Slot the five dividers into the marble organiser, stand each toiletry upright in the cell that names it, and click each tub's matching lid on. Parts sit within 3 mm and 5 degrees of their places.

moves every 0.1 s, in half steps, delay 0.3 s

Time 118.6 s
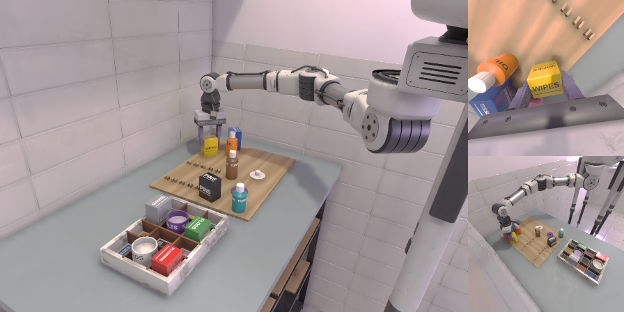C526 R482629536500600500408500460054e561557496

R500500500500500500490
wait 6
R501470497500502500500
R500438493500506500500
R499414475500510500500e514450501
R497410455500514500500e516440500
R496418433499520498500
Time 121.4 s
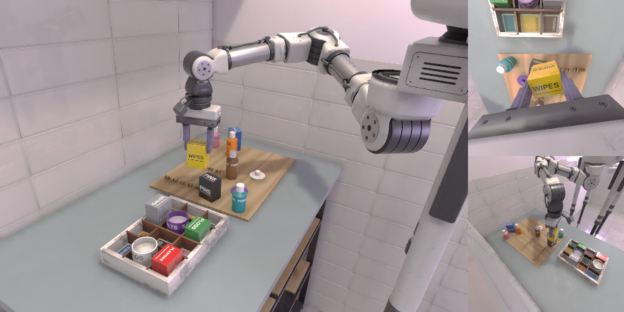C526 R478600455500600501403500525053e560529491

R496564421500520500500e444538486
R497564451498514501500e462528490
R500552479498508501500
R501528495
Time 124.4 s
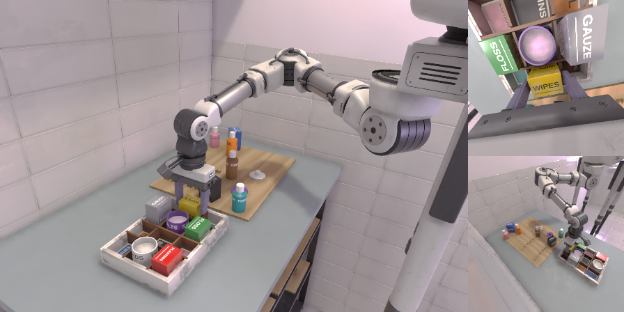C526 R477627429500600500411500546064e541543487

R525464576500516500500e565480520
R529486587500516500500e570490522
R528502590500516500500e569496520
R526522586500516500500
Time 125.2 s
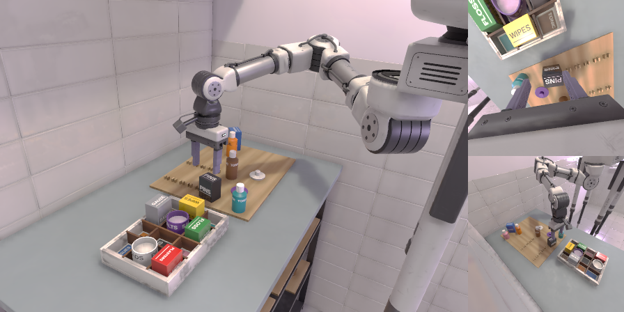C526 R485612454500600500421500561064e564535493

hold
hold
hold
R500520500501500502500e498506501
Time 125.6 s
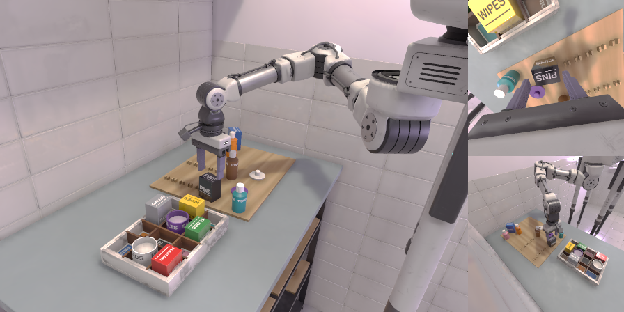C526 R487620461501600500424501564064e566540495

R500540500e494514501
R500544500e495520503
R500536500e498520504
R500520500e496510500
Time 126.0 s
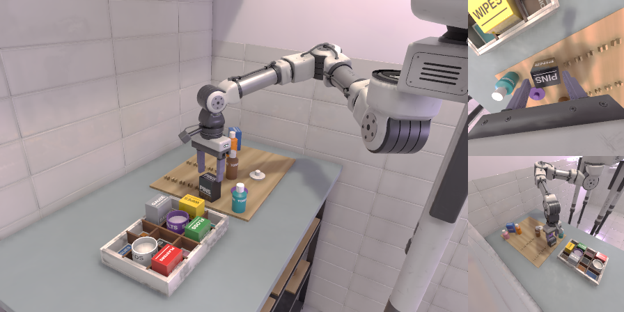C526 R487623461500600500424500565064e566540495

R500506500
hold
hold
R500500500500500500460
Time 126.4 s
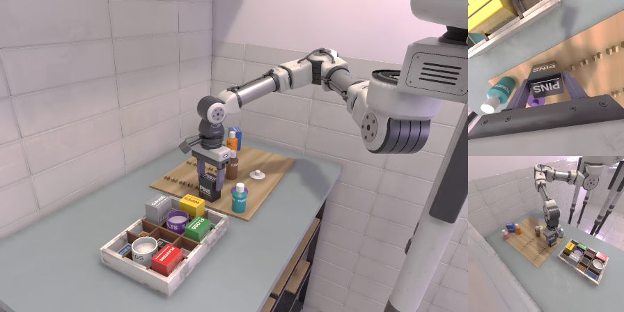C526 R487629461500600500424500565064e565544496

R500500500500500500460
R500500500500500500460
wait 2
R500500500500500500490
R500500500500500500490
R500500500500500500490
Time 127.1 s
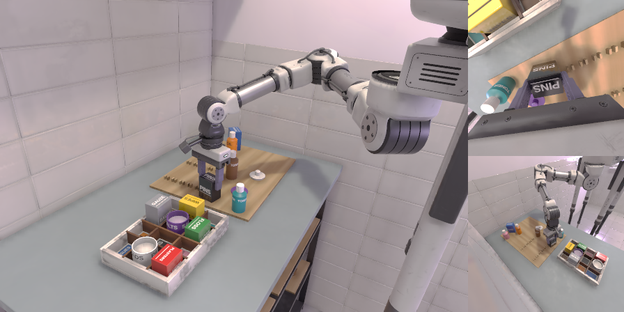C526 R487629461500600500424500565054e565544496

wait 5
R499472498
R498440497500498500500
R495414487500496500500e505456493
R490404474500494500500e496450489
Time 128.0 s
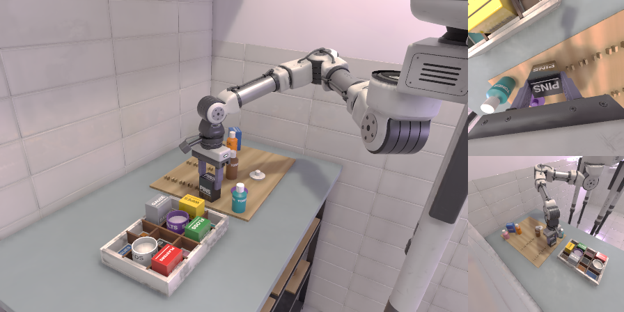C526 R487629461500600500424500565053e565544496

R480410454500494500500e477454483
R472424435499494498500e459462480
R466444420499492498500e442470476
R463460411500490500500e431482473
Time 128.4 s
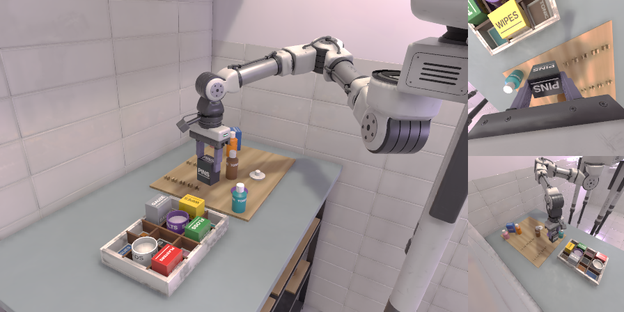C526 R486610457500600501422499562053e566535494

R461478405500490500500e425488469
R459490401498492501500e421492462
R459502401498492501500e419500459
R460510403498490501500e419506455
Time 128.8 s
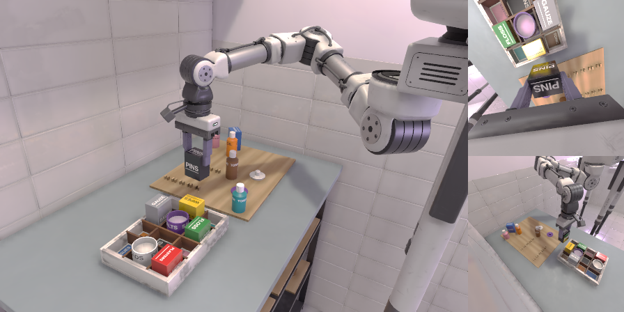C526 R478599440500600501418500557053e554529489

R461522405500490500500e419512452
R464536410500492500500e421524451
R468558424500492500500e431532456
R476574442499494503500e445538465
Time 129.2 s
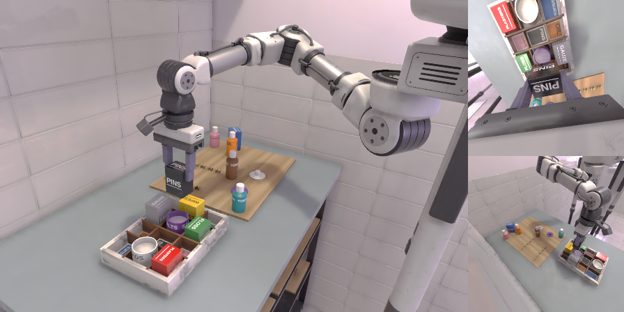C526 R469600419500600500414500552053e537528480

R486568467499496503500e468534481
R495552487
R499528498500498500500
hold
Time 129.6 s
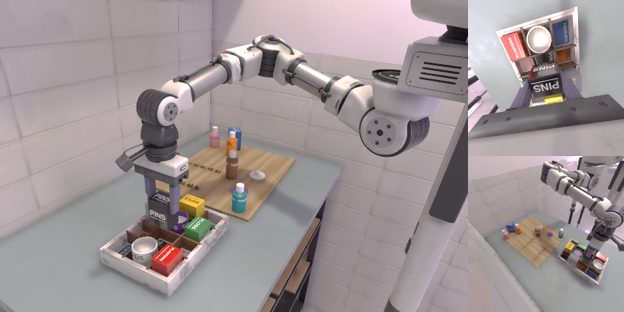C526 R463613404500600500412500547053e521535470

hold
R501500502
hold
R500500500
R500506500
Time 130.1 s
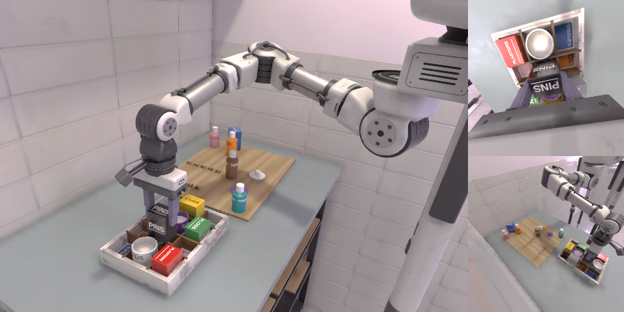C526 R463618403500600500411500546053e519539469

R500518500
R498534501
R500546500
R500544500e496518500
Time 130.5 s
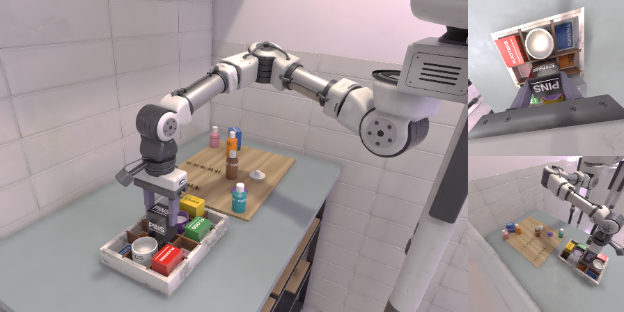C526 R463618403500600500411500546053e519539469

R501530502
R500514500
R500506500
hold
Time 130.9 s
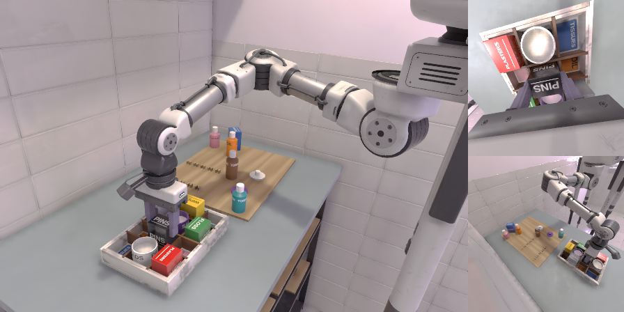C526 R463627403500600500411500546053e518543469

hold
R500502500500500500511
hold
hold
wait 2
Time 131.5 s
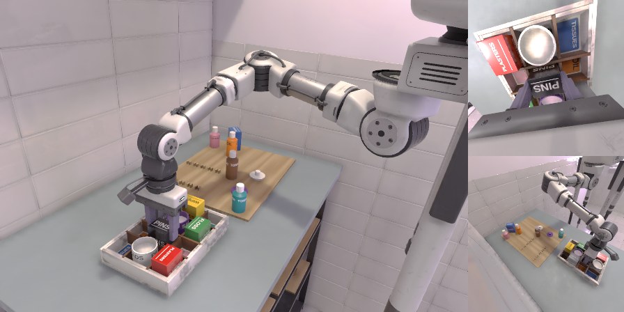C526 R463629403500600500411500546053e517544469

hold
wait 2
R500470500
R501438502
R505414518500506500500e527452515
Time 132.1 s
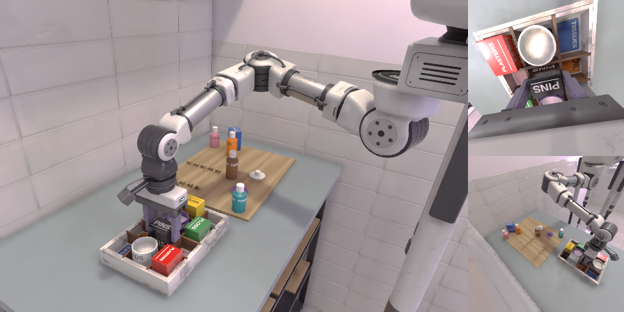C526 R463629403500600500411500546064e517544469

R513410539500510500500e542446524
R518420563499512498500e559452538
R524438583499514498500e570464545
R527454595500516500500e576474548
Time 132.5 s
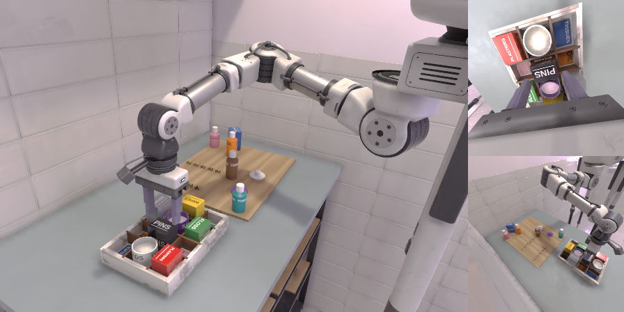C526 R464615406500600500413500549064e520539470

R528466601500516500500e580482546
R530474605500516500500e579488542
R530480605499516498500e579492538
R530484605499516498500e575494531
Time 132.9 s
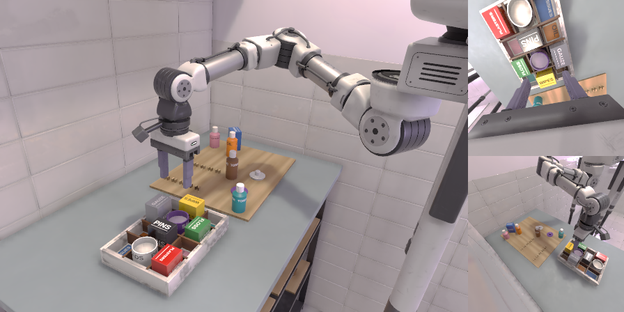C526 R469603424500600500418500558064e535530479

R529488608502516499500e573496527
R529492608502516499500e571498524
R529494608500516500500e567502519
R529498608500516500500e565504516
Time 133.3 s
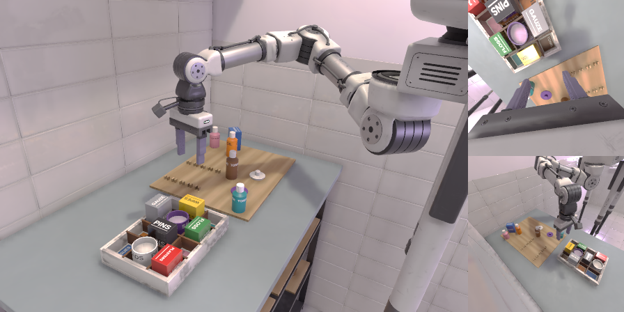C526 R475599443500600499425500566064e552528488

R529498608500516500500e558504513
R531498607502516499500e552506510
R531500607502518499500e546508508
R531502607500518500500e541510507
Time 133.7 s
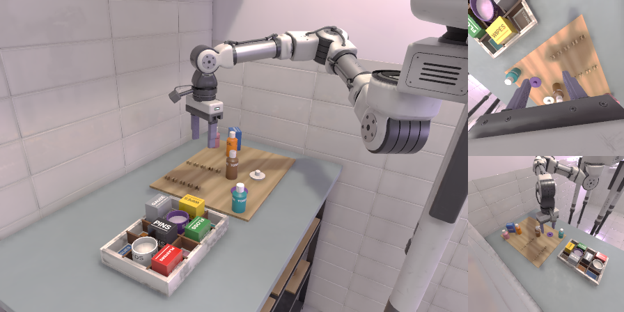C526 R482597469500600499434500575064e567529492

R529504608500516500500e534510506
R529504608500516500500e526512506
R531506607502516499500e524512505
R531508607502516499500e518514503
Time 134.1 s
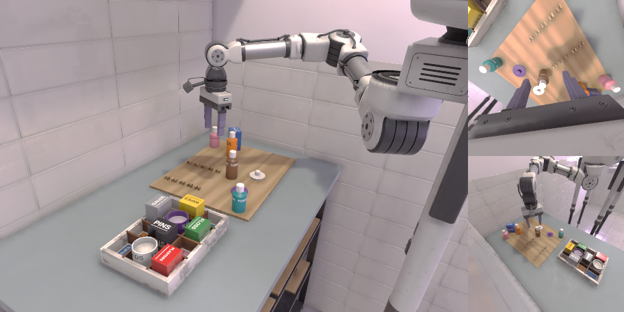C526 R489597492500600499444501583064e577530494

R530510605500516500500e514516504
R530514605500516500500e503518505
R530518605503516501500e497520506
R527524604503516501500e490524506
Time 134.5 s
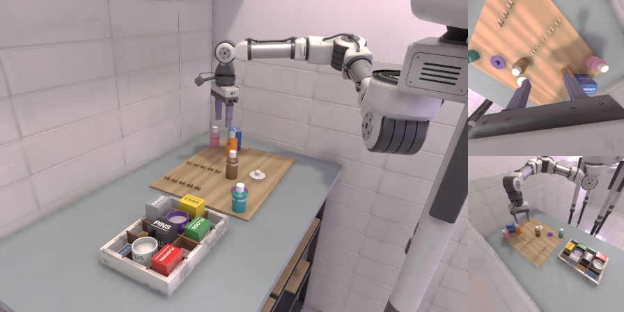C526 R496599515500600499455501589064e582533495

R528532601502516499500e485534506
R527546595500516500500e478536506
R523558581500514500500e475540505
R515558554502510499500
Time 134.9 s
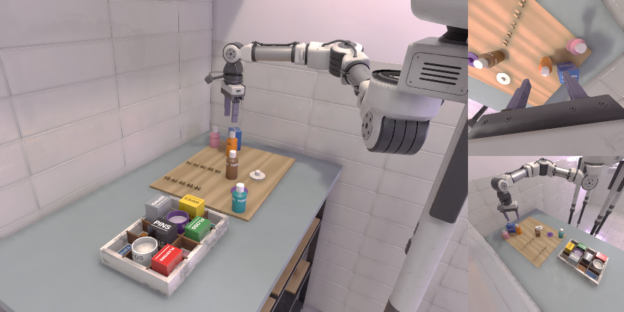C526 R502603538500600499466501594064e582538496

R504550523503506501500
R500530507
hold
hold
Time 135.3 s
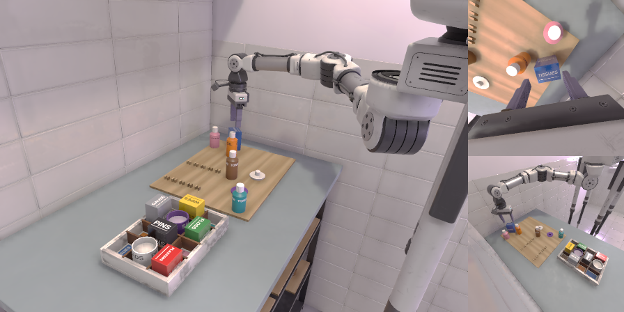C526 R507615552501600499474501597064e577546498

hold
R500520500
R500540500502500499500
R500546500
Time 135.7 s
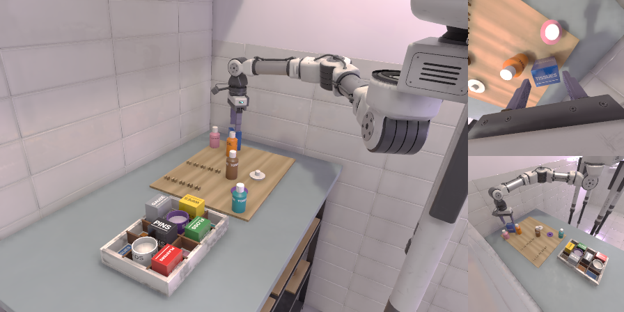C526 R507617553500600500475500597064e577549498

R499536498
R500520500
hold
hold
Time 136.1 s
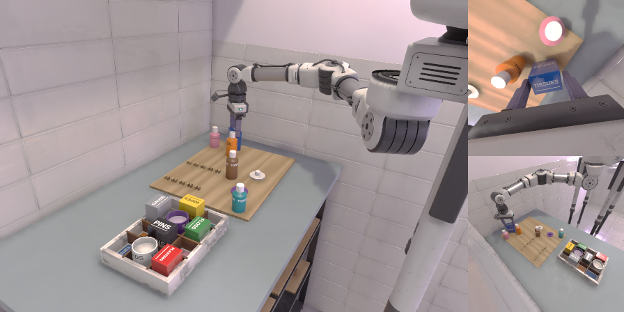C526 R507624553500600500475500597064e577552498

hold
R500500500500500500460
R500500500500500500460
R500500500500500500460
hold
R500500500500500500460
R500500500500500500490
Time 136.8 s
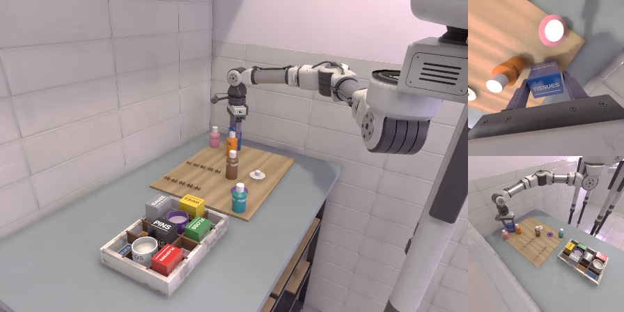C526 R507626553500600501475500597064e576554498

R500500500500500500490
R500500500500500500490
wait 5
R500470500e497476499
R499436498500502500500
R495408491500504500500
R493396483500506500500
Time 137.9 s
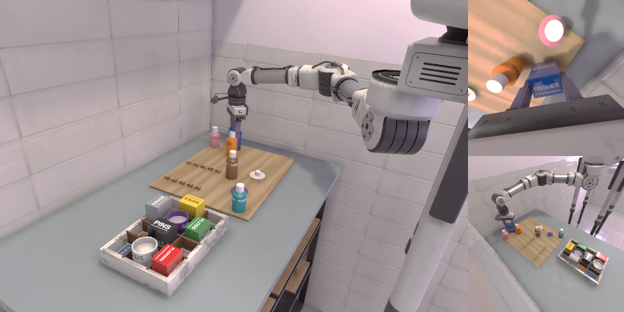C526 R506626553500600501475499597053e576554498

R488396470500508500500e505442493
R481402455500510500500e506440490
R474420434500510500500e507446489
R467440418497512499500e505456488
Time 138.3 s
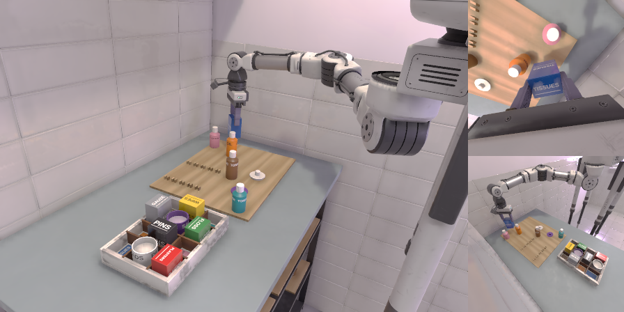C526 R506609551500600501477499597053e577544497

R462464406497512499500e501466490
R459484401498512501500e498474492
R457494398498512501500e493478492
R456498396500512500500e486498499
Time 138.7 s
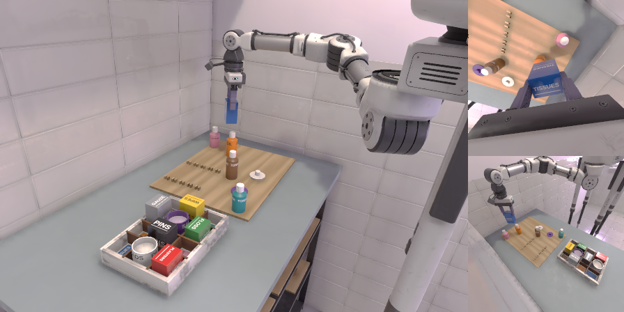C526 R500591538500600501485499599053e579533495

R458500395500512500500e481512504
R459502397497514499500e475506501
R459500397497514499500e466492494
R456500396500512500500e463488491
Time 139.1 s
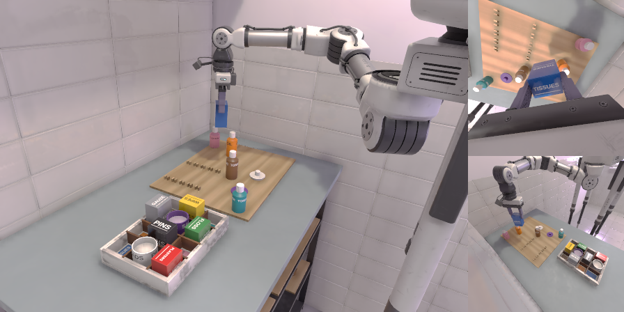C526 R491589516500600501494499600053e578529494

R459500397500512500500e458504494
R459500397498512501500e452516497
R459500397498512501500
R457500398500514500500
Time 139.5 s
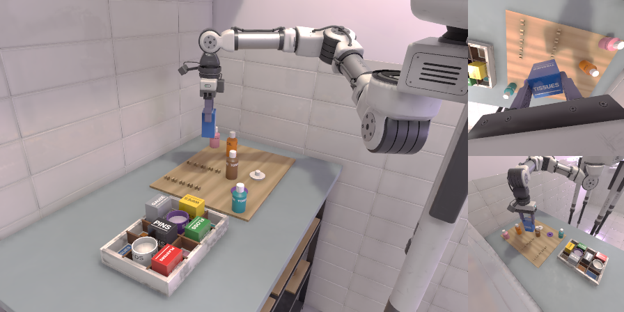C526 R482589494501600501504499600053e571528493

R458500395500514500500e438494480
R458502395498512501500e437488474
R459504397498512501500e435490471
R459504397500512500500e431494468
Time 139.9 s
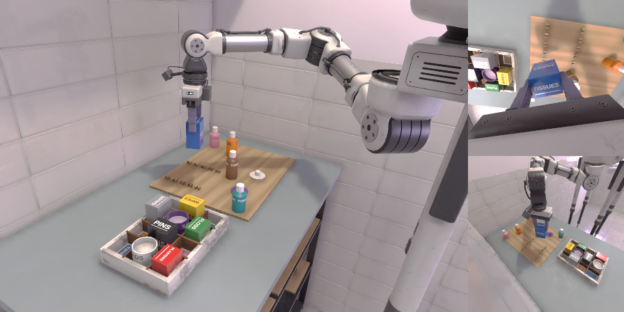C526 R473589472501600501514499599053e560530491

R457506398500512500500e429498465
R457510398498512501500e426514464
R459514397498512501500e426530464
R460516398500514500500
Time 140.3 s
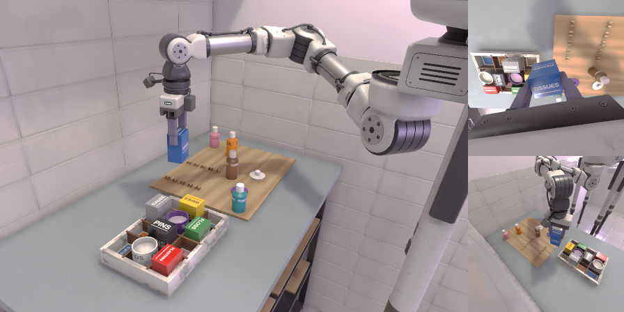C526 R464590449501600500523499597053e546528485

R460520398500514500500
R461526400500512500500
R462534402498512501500e434516441
R462544406498512501500e440516440
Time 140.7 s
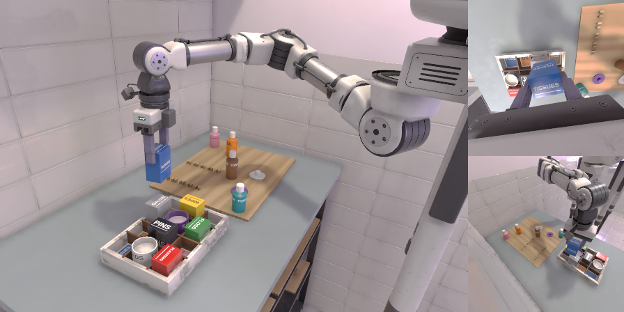C526 R455593428501600500533500595053e529532476

R467560418501510502500
R473574433501510502500
R483570459
R491554484498504501500
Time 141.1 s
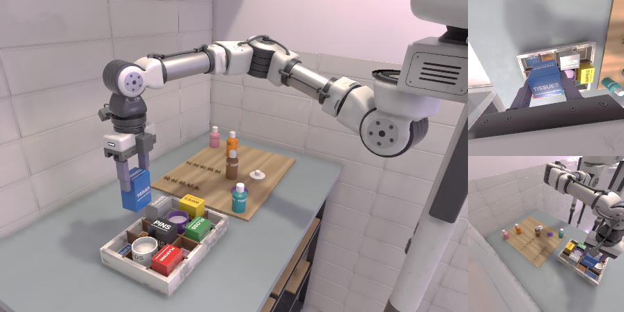C526 R447600407501600500541500591053e515535463

R498528497
hold
hold
hold
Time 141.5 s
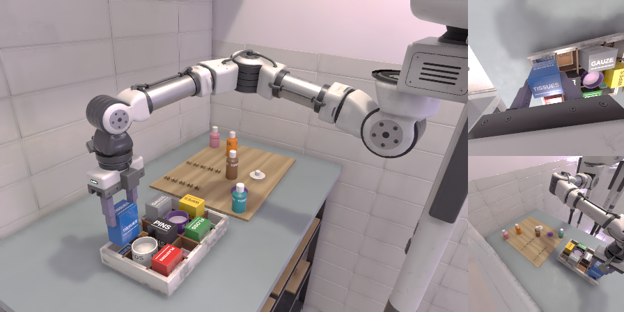C526 R442614397501600500546500589053e508543456

R501512502e499498498
R501526502503500501500
R500540500
R500546500
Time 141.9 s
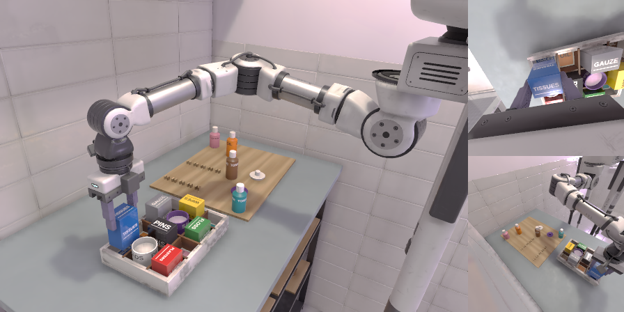C526 R443615397501600499546500589053e508544456

R501538502
R500522500
R500508500
R500502500
